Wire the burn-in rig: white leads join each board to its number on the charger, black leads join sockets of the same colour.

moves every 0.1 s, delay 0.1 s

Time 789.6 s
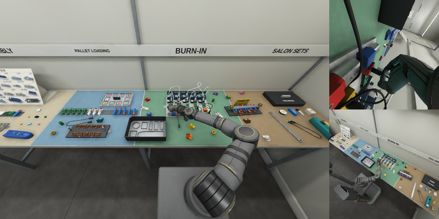C547 R515659409498546589400497499000t514531590i516544591m506537553e587608311 E500548

R500494500t501492502i499511501
R500492499t501493501i499509501m500500504
R500487494t500497500i499503500m500500502
R501482489
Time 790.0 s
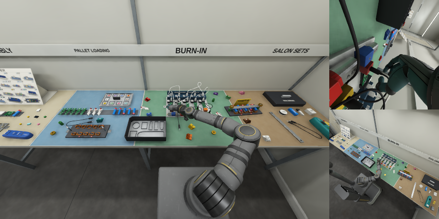C547 R515658408498546589400498499008t515524591i515555592m505537561e587606310 E500548

R501475485496500500500
R501472484492500500500
R501473487486499499500
R501476490481499499500
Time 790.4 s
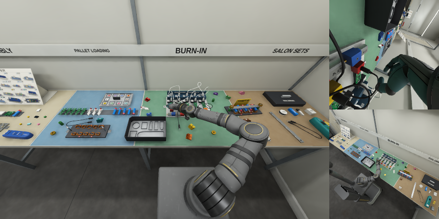C547 R515650403498550587400497499010t514523590i514555591m505536562e587595307 E500548

R500478492478499499500
R500479493478500499500
R501480492478500499500e469464498
R502480491478500499500e471471498
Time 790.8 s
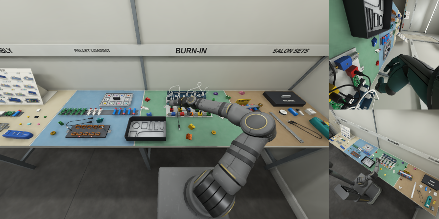C547 R515643399498569572400498498010t514523590i514555591m505536562e579578306 E500548

R503482489478499500500e475479499
R505486487478499500500
R508492486477499499500
R509496485477500499500
